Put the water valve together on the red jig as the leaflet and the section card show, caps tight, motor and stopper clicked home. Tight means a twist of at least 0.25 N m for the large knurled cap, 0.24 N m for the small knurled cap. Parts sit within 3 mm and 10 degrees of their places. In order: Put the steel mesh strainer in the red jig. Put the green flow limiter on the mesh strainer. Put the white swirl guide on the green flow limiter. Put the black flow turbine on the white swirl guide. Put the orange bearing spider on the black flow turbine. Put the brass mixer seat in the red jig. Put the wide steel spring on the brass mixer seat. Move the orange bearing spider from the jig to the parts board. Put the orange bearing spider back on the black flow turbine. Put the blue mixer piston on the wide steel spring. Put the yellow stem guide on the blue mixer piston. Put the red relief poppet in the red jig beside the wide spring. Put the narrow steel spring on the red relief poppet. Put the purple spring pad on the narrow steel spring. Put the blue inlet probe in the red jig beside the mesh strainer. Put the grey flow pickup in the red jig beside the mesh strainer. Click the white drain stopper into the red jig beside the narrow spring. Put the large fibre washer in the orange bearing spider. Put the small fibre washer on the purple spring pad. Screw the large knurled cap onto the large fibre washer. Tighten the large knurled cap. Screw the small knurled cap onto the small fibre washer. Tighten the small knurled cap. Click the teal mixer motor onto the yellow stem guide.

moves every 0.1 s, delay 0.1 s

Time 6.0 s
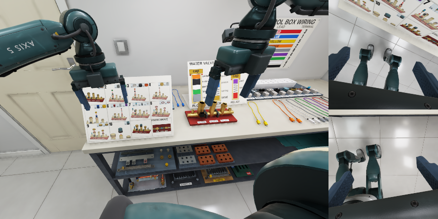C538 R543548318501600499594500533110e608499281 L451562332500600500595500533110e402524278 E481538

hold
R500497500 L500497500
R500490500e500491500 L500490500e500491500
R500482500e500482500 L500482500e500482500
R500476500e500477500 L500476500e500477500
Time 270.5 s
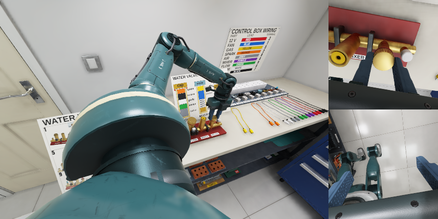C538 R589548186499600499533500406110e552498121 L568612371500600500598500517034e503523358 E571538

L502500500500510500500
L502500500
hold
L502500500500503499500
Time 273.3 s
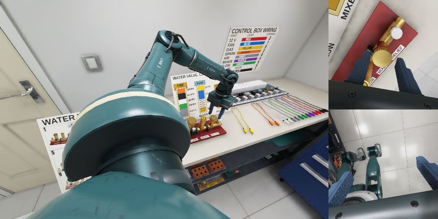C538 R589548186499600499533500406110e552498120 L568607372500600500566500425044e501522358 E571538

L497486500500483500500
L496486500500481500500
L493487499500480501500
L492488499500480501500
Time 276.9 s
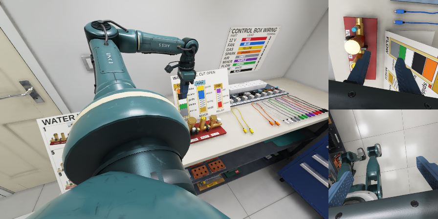C538 R589547186499600499533500406110e552498120 L523580380500600500484500599044e455516351 E571538

L486501503500480500500
L485501502500481500500
L485502502500481501500
L486503502500481501500
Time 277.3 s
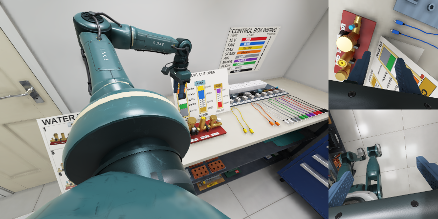C538 R589547186499600499533500406110e552498120 L517580381500600500456500590044e451512347 E571538

L486503502500480500500
L487503502500482500500
L491502501500489500500
L497501501500496500500
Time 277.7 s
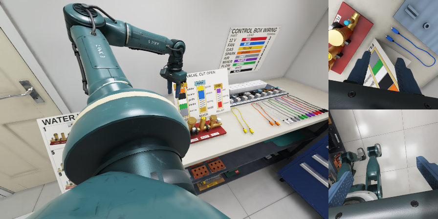C538 R589547186499600499533500406110e552498121 L511582382500600500434500575044e449508343 E571538

hold
L500500500
L499501500500499500500
L494502500500492500500
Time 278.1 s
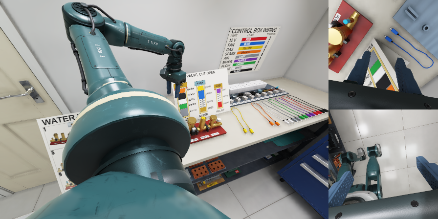C538 R589547186499600499533500406110e552498120 L511582382500600500432500574044e449508343 E571538

L489504501500485500500
L486506501500481500500
L486507501499480500500
L488507502500480500500
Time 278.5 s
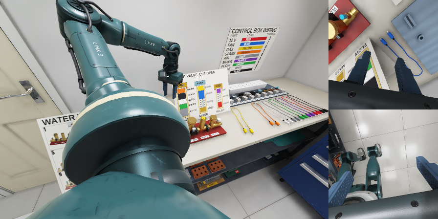C538 R589547186499600499533500406110e552498120 L506584382500600500418500557044e448506341 E571538

L489508501500480501500
L489510500500480501500
L490511500500481500500
L492512501500481500500
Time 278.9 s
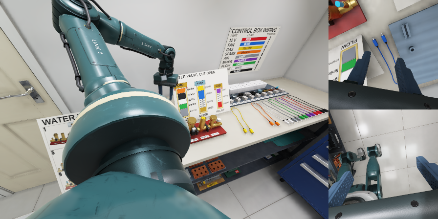C538 R589547186499600499533500406110e552498120 L501588383500600500405500531044e447503339 E571538

L494512501500482500500
L497511500500485500500
L498509500500489500500
L499505500
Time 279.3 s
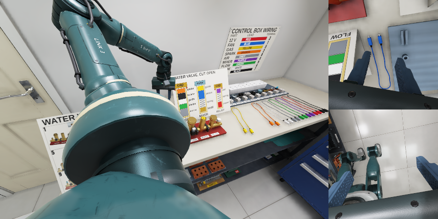C538 R589547186499600499533500406110e552498120 L499592383500600500400500507044e448502339 E571538

L500502500500498500500
hold
hold
L484505501
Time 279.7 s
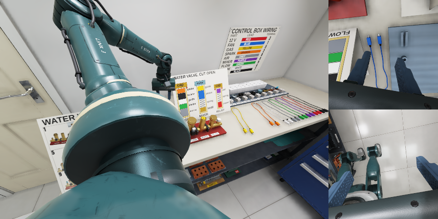C538 R589547186499600499533500406110e552498120 L499593383500600500400500504044e449502339 E571538

L468510502
L456514503
L450518504
L447519506
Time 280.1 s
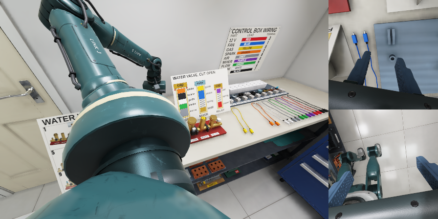C538 R589547186499600499533500406110e552498120 L485598384500600500400500504044e445502336 E571538

L447519507500500500500
L447519508e482512493
L447519509
L448519510500500500500
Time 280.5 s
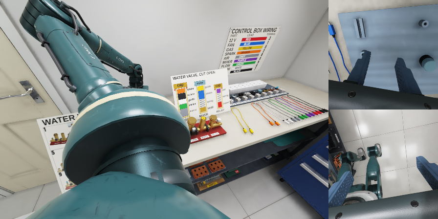C538 R589548186499600500533500406110e552498120 L462606387500600500400500504044e438505332 E571538

L449519511
L450519512
L453518513
L462515511
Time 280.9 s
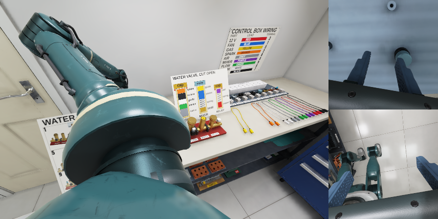C538 R589548186499600500533500406110e552498120 L440614391500600499400500504044e432513332 E571538

L472511508
L485506504
L494502502
hold
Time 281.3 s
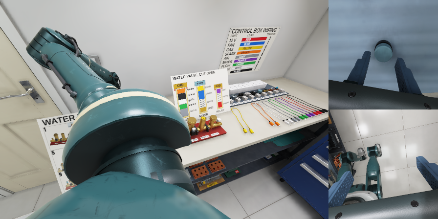C538 R589548186499600500533500406110e552498120 L430618394500600499400500504044e430520333 E571538

hold
L501507500
L501513500
L501514500e498510502
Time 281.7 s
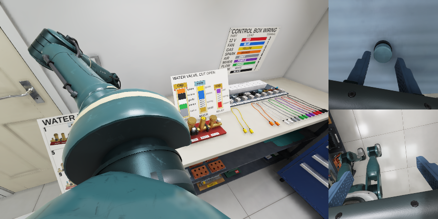C538 R589548186499600499533500406110e552498121 L430620394500600499400500504044e430520334 E571538

L500512500e498509501
L500511499
L500510500
L500507500
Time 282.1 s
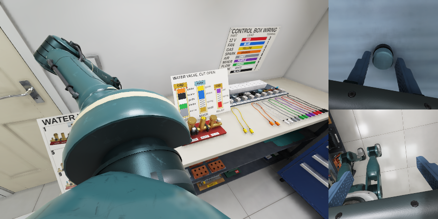C538 R589547186499600499533500406110e552498120 L430625394500600499400500504044e430524335 E571538

L500504500
hold
L500501500
L500500500500500500482
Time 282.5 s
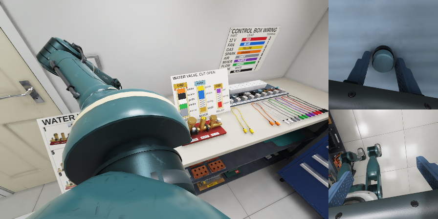C538 R589547186499600499533500406110e552498120 L430627394500600500400500504044e430525336 E571538

L500500500
hold
hold
hold
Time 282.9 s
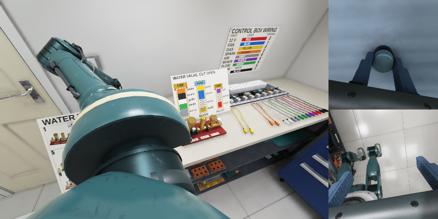C538 R589547186499600499533500406110e552498120 L430627394500600500400500504034e430525336 E571538

hold
L500495500
L502490500
L516486500500498500500
L533484499500497500500
L545482497500497500500
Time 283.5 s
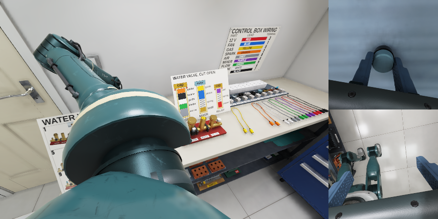C538 R589547186499600499533500406110e552498120 L432623394500600500400500503034e431522335 E571538

L549482494500497500500
L551482492500496500500e511483502
L551483490500496500500
L551483489499496499500
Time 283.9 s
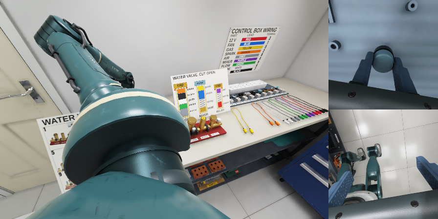C538 R589548186499600499533500406110e552498120 L452616392499600500400499498034e436513336 E571538

L550484487499496499500
L550484487500496500500
L550485486500496500500
L551485485499496500500e513495507
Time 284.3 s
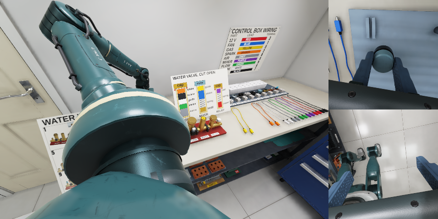C538 R589548186499600499533500406110e552498120 L474609387500600500400500492034e442507338 E571538

L550486485499495500500e513498508
L550486485500496500500e514500510
L550487485500496500500
L550487484500496500500
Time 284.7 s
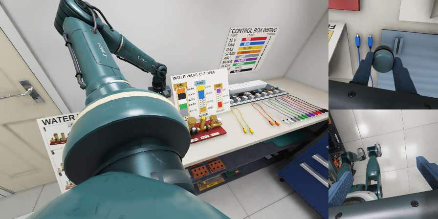C538 R589548186499600499533500406110e552498120 L496603381500600500401500486034e448506341 E571538

L550488484500496500500
L551488485500496500500
L551490486500496500500
L550491487500496499500
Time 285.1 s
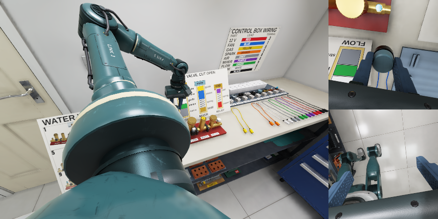C538 R589548186499600499533500406110e552498120 L518598374499600500402499480034e456509348 E571538

L549492488500497499500
L545493489500497500500
L540495491500497500500
L536496493500497499500e535490503
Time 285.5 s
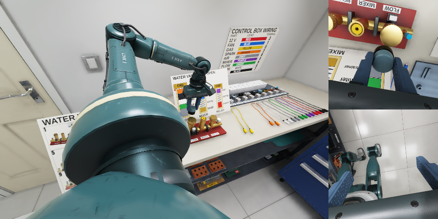C538 R589548186500600499533500406110e552498120 L538595369499600500403499474034e467519356 E571538

L533498494500498499500
L527499495500499499500
L515500498
L505500500
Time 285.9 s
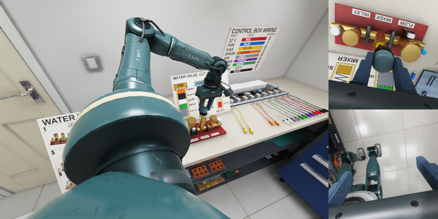C538 R588548186499600499533500406110e552498121 L551594367499600500404499471034e482514357 E571538

L501499500500500499500
hold
L500502500
L500508500
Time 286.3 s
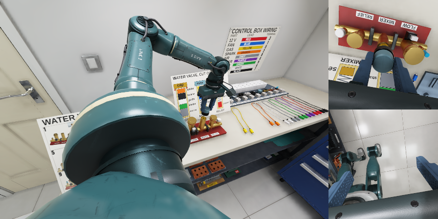C538 R589547186499600499533500406110e552498120 L553594367500600500405500470034e483514357 E571538

L499513499
L499515499
L500514499
L500511500
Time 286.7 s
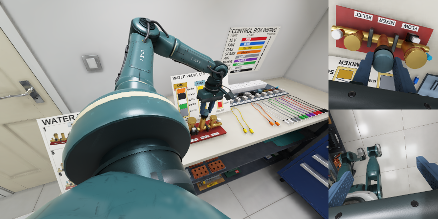C538 R589548186499600499533500406110e552498120 L552599366500600500404500470034e484515357 E571538

L501507500
L500506500
L500505500
hold
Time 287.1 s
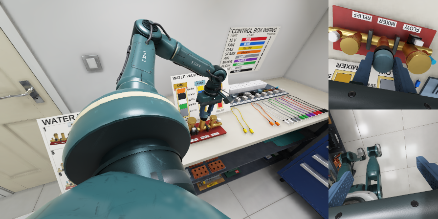C538 R589548186499600499533500406110e552498120 L553603366500600500404500470034e485516357 E571538

hold
hold
L500504500
L500509500
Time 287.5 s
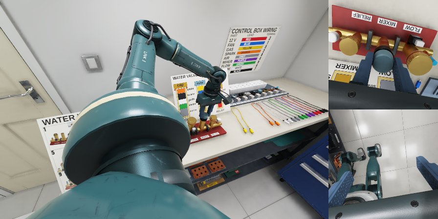C538 R589548186499600499533500406110e552498120 L552604366500600500404500470034e485516358 E571538

L500511500
L500514500
L500514500
L500514500
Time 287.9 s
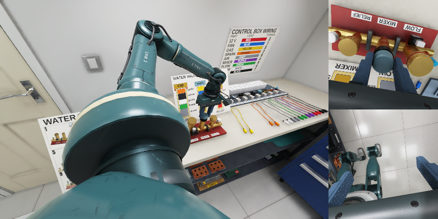C538 R589548186500600500533500406110e552498121 L553605367500600501404500471034e487516358 E571538

hold
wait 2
L500508500
L500503500
L500499500
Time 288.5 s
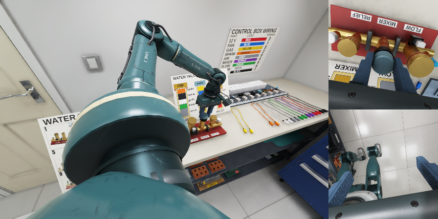C538 R589548186500600500533500406110e552498121 L553605367500600501404500471034e487516358 E571538

L501496500
L501495500
hold
hold
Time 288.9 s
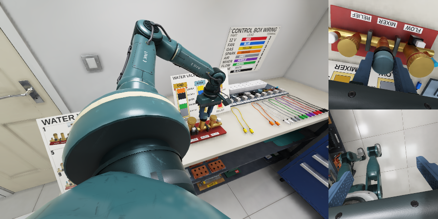C538 R589547186499600499533500406110e552498120 L552605366500600500404500471034e486516357 E571538

L501495500500500500510
L500495500500500500509
hold
hold
L499496500
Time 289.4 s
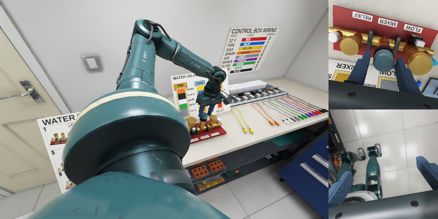C538 R589547186499600500533500406110e552498121 L553604366500600500404500471043e485516358 E571538

L500485500
L500473500
L499466500
L499464500500500500530e490492496
